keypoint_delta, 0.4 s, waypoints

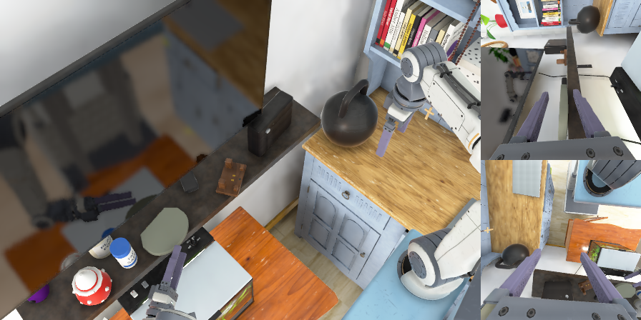R 315 859 606, 0 100 0, -68 0 -74, 80. L -210 1143 447, 25 -7 97, 8 100 5, 50. Camera 1156, -3 84 54, 100 4 0

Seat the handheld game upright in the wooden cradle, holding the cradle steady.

L476485507537517481548516488
